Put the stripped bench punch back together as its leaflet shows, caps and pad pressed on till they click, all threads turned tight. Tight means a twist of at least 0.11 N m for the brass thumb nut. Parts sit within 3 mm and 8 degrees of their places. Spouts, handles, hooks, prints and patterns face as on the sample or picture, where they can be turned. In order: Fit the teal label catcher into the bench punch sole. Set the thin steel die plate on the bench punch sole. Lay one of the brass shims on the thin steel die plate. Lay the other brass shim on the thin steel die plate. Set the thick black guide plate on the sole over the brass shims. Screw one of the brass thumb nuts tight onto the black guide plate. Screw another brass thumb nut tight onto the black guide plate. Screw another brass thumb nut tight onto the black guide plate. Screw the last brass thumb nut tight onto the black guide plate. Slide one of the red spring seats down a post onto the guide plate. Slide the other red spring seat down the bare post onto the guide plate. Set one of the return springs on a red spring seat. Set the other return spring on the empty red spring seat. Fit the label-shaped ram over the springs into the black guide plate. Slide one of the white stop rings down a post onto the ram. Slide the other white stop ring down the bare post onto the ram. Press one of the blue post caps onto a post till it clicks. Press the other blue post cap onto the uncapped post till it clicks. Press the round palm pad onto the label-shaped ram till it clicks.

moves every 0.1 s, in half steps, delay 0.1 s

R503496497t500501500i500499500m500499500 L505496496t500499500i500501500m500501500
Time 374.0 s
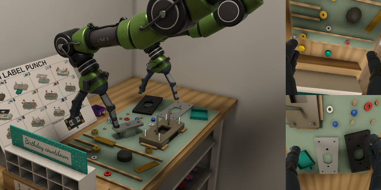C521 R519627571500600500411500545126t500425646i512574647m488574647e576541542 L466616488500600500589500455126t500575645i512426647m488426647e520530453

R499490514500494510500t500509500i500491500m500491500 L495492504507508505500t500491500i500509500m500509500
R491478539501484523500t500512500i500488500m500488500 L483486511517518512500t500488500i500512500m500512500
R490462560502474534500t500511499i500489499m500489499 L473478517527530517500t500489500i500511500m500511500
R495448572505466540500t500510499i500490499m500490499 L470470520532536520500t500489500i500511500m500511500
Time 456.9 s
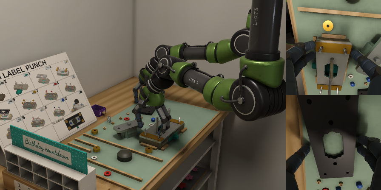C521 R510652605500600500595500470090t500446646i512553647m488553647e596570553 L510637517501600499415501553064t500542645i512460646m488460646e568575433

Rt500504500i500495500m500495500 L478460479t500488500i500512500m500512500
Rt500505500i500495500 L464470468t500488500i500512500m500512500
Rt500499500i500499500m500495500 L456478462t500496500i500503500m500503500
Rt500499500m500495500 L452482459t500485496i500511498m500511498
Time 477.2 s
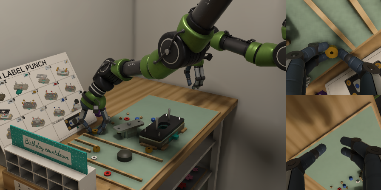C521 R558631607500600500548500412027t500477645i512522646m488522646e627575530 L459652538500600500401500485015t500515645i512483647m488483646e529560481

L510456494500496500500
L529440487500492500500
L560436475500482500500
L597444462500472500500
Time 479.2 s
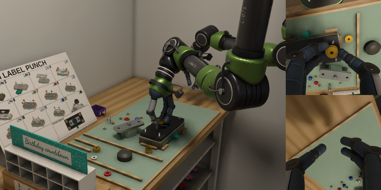C521 R558631607500600500548500412027t500477645i512522646m488522646e627575530 L517630515500600500428500431015t500515645i512483647m488483646e562575446

L498524497503500498500
L498538497
L500544496
L501540497502500499500
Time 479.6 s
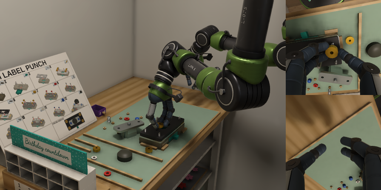C521 R558631607500600500548500412027t500477645i512522646m488522646e627575530 L517634515501600501428502431015t500515645i512483647m488483646e562575446

L501530497
L502522499t500489496i500512496m500511496
L502518499500504500500t500490496i500510496m500509496
L500512500500528500500t500492498i500509497m500508497
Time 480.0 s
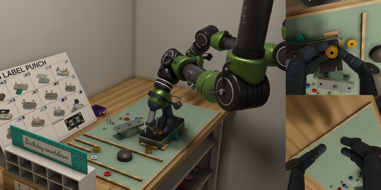C521 R558631607500600500548500412027t500477645i512522646m488522646e627575530 L517640515502600502428502431015t500516645i512483646m488484646e562575446

L500506500500558500500t500493498i500508497m500507497
L500502500500588500500
L501500502500606500500i500507498m500506498
L501500502501616502500t500493498m500505498
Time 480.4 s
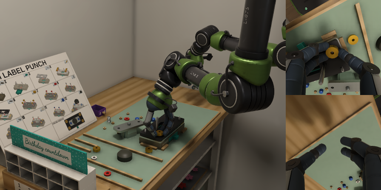C521 R558631607500600500548500412027t500477645i512522646m488522646e627575530 L517641515503600501409503460015t500516646i512484646m488484646e563575443

L501500502501618502500
L501500502501612502500
L501500502501596502500m500505499
L501500502503564501500
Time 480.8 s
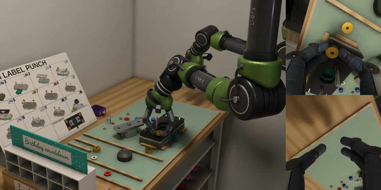C521 R558631607500600500548500412027t500477645i512522646m488522646e627575530 L517641515503600499403503525016t500517646i512483646m488484646e567575434

hold
Lt500494498i500506498
Lm500505498
Lt500495498
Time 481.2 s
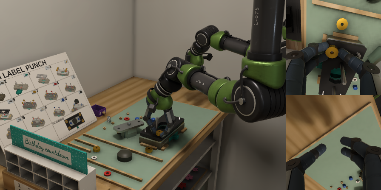C521 R558631607500600500548500412027t500477645i512522646m488522646e627575530 L517641515502600499410502544016t500516646i512483647m488483646e569575431

hold
L502500499501502502500t500497499i500503499m500502499
L503500498500502504500t500500501i500501500m500500501
L509500504t500501500i500499500m500499500
L516500514t500502500i500498500m500498500
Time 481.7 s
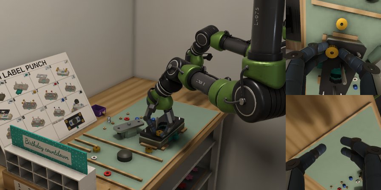C521 R558631607500600500548500412027t500477645i512522646m488522646e627575530 L517641515501600499411501545018t500517646i512482647m488483646e569575430

L509500515501500502500
L487498506m500501500
L474498481m500501500
L478498452
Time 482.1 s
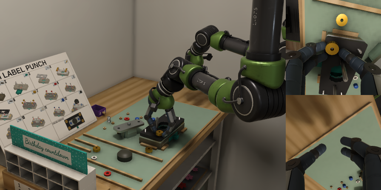C521 R558631607500600500548500412027t500477645i512522646m488522646e627575530 L517641517500600500411500545022t500519646i512477647m488482646e568575431

L501498452
L530500480i500503499
L540500523m500505499
L532500556t500501500i500501500m500501500
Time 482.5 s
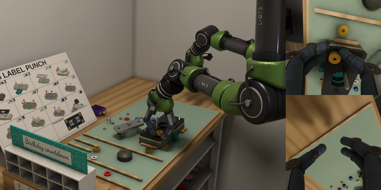C521 R558631607500600500548500412027t500477645i512522646m488522646e627575530 L518641512500600500411500545023t500521646i512480646m488482646e571574427

L508500551
L478500518t500494498
L463498473t500498499m500499500
L471498440
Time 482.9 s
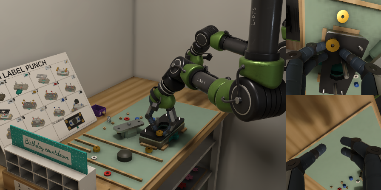C521 R558631607500600500548500412027t500477645i512522646m488522646e627575530 L518641518500600500411500545023t500520646i512477648m488482646e568575432

L496500444i500506499
L526500477i500504499
L538500524m500504499
L531500558i500501500m500501500
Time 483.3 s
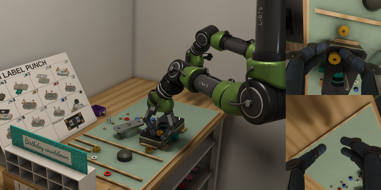C521 R558630607500600500548500412027t500477645i512522646m488522646e627575531 L518641512500600500411500545023t500521646i512481647m488481646e571574427

R503500501 L507500554i500499500
L478500518t500494499i500499500
L465498472t500498500
L470498439i500502500
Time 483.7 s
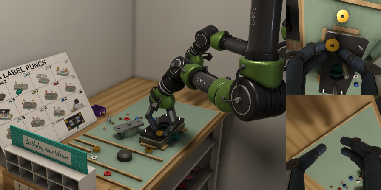C521 R558631607500600500548500412027t500477645i512522646m488522646e627575530 L518641519500600500411500545024t500520646i512476647m488481646e568575432

L496500444i500507499
L526500477i500504499
L538500524
L531500558
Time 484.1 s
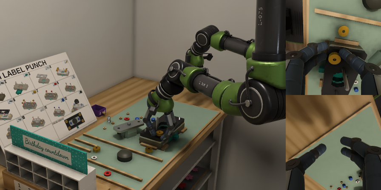C521 R558630607500600500548500412027t500477645i512522646m488522646e627575530 L518641512500600500411500545023t500521646i512481647m488480647e571574427

L507500554i500499500
L478500518t500494498
L465498472
L470498439t500499500i500502500
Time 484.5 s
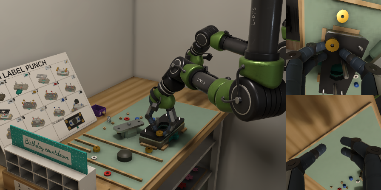C521 R558631607500600500548500412027t500477645i512522646m488522646e627575530 L518641519500600500411500545024t500520645i512476647m488481647e568575432

L497500445t500501500i500507499
L526500477i500504499
L538500524
L530500557
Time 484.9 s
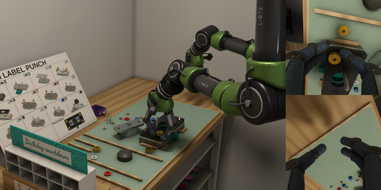C521 R558630607500600500548500412027t500477645i512522646m488522646e627575530 L518641512500600500411500545023t500521646i512481647m488480647e571574427

L507500554i500499500
L478500518t500494499
L466498474
L471498440t500499500i500502500
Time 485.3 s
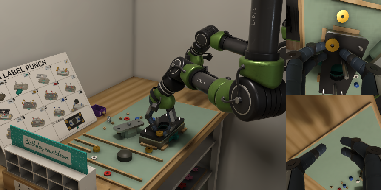C521 R558631607500600500548500412027t500477645i512522646m488522646e627575530 L518641518500600500411500545024t500520645i512476647m488481647e568575432

L497500445i500506499
L526500477i500504499
L536500518
L523498542
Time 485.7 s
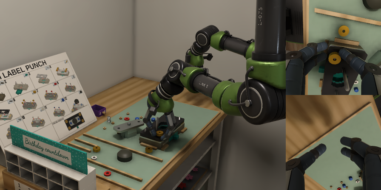C521 R558631607500600500548500412027t500477645i512522646m488522646e627575530 L518641512500600500411500545023t500521646i512481647m488480647e571574427

L510500543i500499500
L503500528t500494499i500499500
Lt500496499
hold
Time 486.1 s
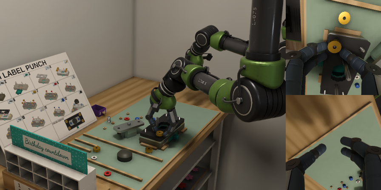C521 R558631607500600500548500412027t500477645i512522646m488522646e627575530 L519641518500600500411500545022t500520646i512481646m488481647e568575431

Lt500500499i500501500
Lt500501500
hold
hold
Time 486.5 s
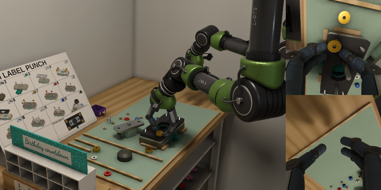C521 R558631607500600500548500412027t500477645i512522646m488522646e627575530 L519641518500600500411500545021t500519645i512481647m488481647e568575431

L484498493
L471498483
L472500461
L486500446
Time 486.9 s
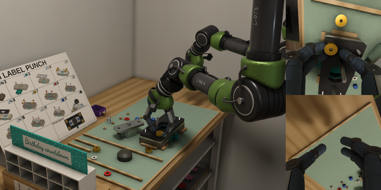C521 R558631607500600500548500412027t500477645i512522646m488522646e627575530 L517641517500600500411500545024t500520645i512477648m488481647e568575431

L514500466i500505499
L538500500i500502500m500505499
L538500543i500501500
L520500560i500499500m500501500
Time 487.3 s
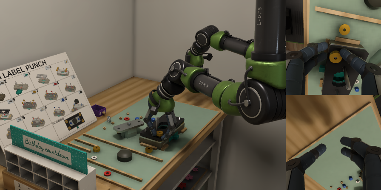C521 R558631607500600500548500412027t500477645i512522646m488522646e627575530 L518641513499600500411499545025t500524646i512482647m488481647e571574427

L492500537t500494499
L467500496t500495499
L465498454t500498500
L479500435t500500501i500504499
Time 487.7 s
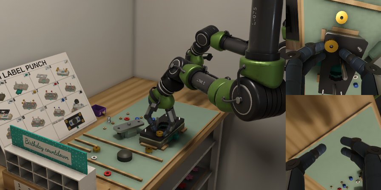C521 R558631607500600500548500412027t500477645i512522646m488522646e627575530 L517641518500600500411500545025t500519645i512476648m488477648e568575432

L511500460t500501500i500506498
L538500500t500501500i500502500m500506498
L538500543m500502499
L520500560
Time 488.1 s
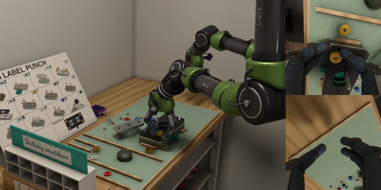C521 R558631607500600500548500412027t500477645i512522646m488522646e627575530 L518641513499600500411500545025t500524646i512481646m488482646e571574427

L492500537
L467500496t500495499
L466500455m500499500
L479500435t500499500
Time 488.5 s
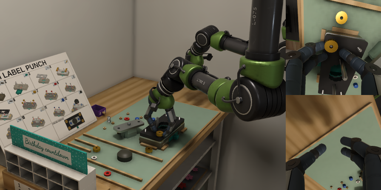C521 R558631607500600500548500412027t500477645i512522646m488522646e627575530 L517641518500600500411500545023t500519645i512476648m488482646e568575432

L511500460t500501500i500506498
L535500500i500502499
L538498543m500502500
L520498560
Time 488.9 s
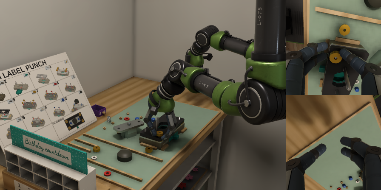C521 R558630607500600500548500412027t500477645i512522646m488522646e627575530 L518641513499600500411499545025t500523646i512481646m488480646e571574427

L492500537
L467500496t500496499
L466500455
L482500436
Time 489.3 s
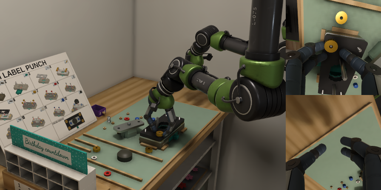C521 R558631607500600500548500412027t500477645i512522646m488522646e627575530 L517641518500600499411500545025t500520645i512475648m488481647e568575432

L511500460t500500501i500506499
L534500498
L536498544t500501500i500501500
L520500560
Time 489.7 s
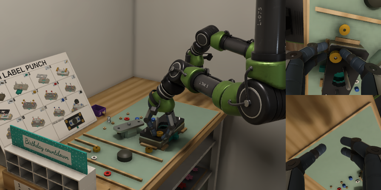C521 R558630607500600500548500412027t500477645i512522646m488522646e627575530 L518641512500600500411500545022t500521646i512481646m488480647e571574427

L492502537t500495498
L468500498t500495499
L471498464
L485498453t500499500
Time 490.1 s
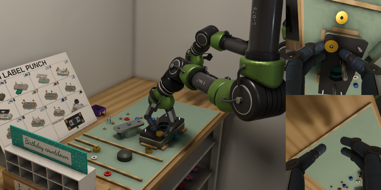C521 R558631607500600500548500412027t500477645i512522646m488522646e627575530 L518641518500600500411500545025t500520645i512477647m488478648e568575432

L496500463t500501500i500506498m500505498
L501500478i500502500m500504499
Lm500504499
hold
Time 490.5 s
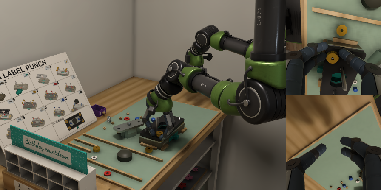C521 R558631607500600500548500412027t500477645i512522646m488522646e627575530 L516641512500600500411500545021t500520645i512481646m488480646e570574428

hold
hold
L506500510t500505501i500495500m500498500
L510500520500496500500t500503501i500497500m500499500
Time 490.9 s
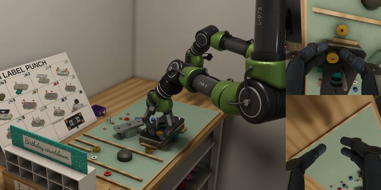C521 R558631607500600500548500412027t500477645i512522646m488522646e627575530 L516641512500600500411500545022t500520645i512481647m488481647e570574428

L510500520500472500500t500502500m500498499
L506500510500442500500t500501500m500499500
L504500502500412500500
L502500499500394500500m500499501
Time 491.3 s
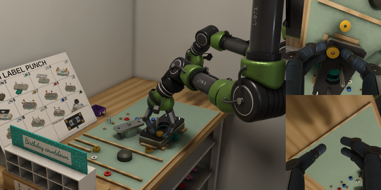C521 R558631607500600500548500412027t500477645i512522646m488522646e627575530 L517641515500600500405500532026t500523645i512478647m488479646e568575431

L501500497500384500500t500501500m500499500
L501500497500382500500
L501500497500390500500
L501500497498406501500
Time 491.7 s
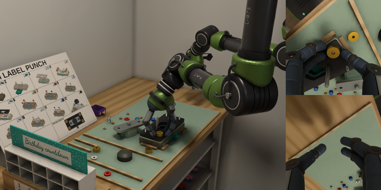C521 R558631607500600500548500412027t500477645i512522646m488522646e627575530 L518641515500600501408500461027t500523645i512478647m488478646e564575440

L501500497498438501500
L501500497498468501500
hold
hold
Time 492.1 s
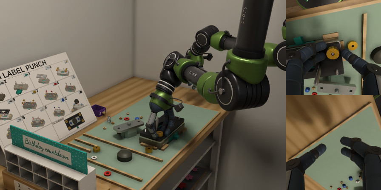C521 R558631607500600500548500412027t500477645i512522646m488522646e627575530 L518641514500600500427500432028t500523645i512478647m488477646e562575447

Li500500499m500501501
hold
Lt500492500i500506499m500508500
L497502502502500499500t500494500i500505500m500505500
L497502499t500491497i500507498m500506498
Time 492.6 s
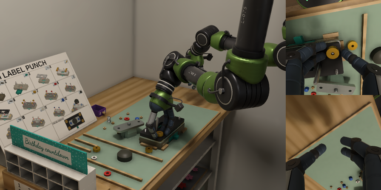C521 R558631607500600500548500412027t500477645i512522646m488522646e627575530 L518641515500600500428500431025t500522645i512479646m488479647e561575447

Lt500482492i500515495m500514495
Lt500472484i500523490m500523490
Lt500471483i500524489m500523489
Lt500471484i500524489m500523490
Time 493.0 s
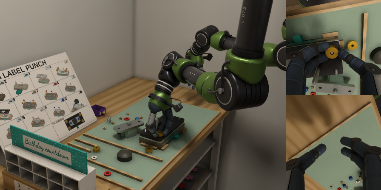C521 R558631607500600500548500412027t500477645i512522646m488522646e627575530 L517642515500600500428500431014t500516644i512484645m488485645e561575447

hold
hold
L500498500499524503500
L500498500499548503500
L500498500500566500500
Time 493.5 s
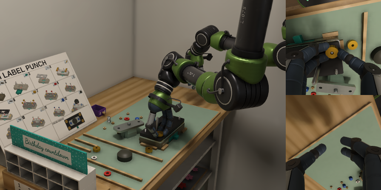C521 R558631607500600500548500412027t500477645i512522646m488522646e627575530 L517642515500600500426500433013t500515643i512484645m488486645e562575447

L499498498500570500500
L499498498500570500500
L499498498501570502500
L499498498501570502500
